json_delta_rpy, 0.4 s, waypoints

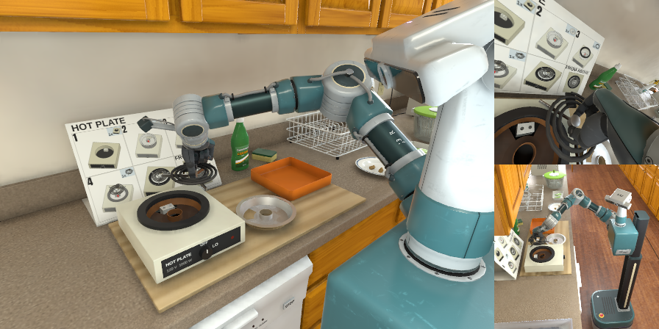R 638 -11 154, 8 -1 -100, 81 -59 7, 8, tips 15 32 123, 15 63 125, 7 45 63, -11 43 55, -22 42 50. Base. Camera -20 322 493, 72 -57 -40, -62 -79 0

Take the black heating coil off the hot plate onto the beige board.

{"arm": {"position": {"x": 41.3, "y": -104.4, "z": -46.1}, "rotation": {"roll": -0.6, "pitch": -7.3, "yaw": -6.6}, "grip": 0.00, "thumb": {"thumb_x": 4.9, "thumb_y": 35.5, "thumb_z": -17.8}, "index": {"index_x": 8.0, "index_y": -36.9, "index_z": -19.1}, "middle": {"middle_x": -0.1, "middle_y": -0.2, "middle_z": -0.3}, "ring": {"ring_x": -0.2, "ring_y": 0.1, "ring_z": 0.0}, "little": {"little_x": 0.7, "little_y": -0.7, "little_z": 0.4}}, "base": {"forward": 0.0, "left": -0.3, "turn_left": 0.0}}
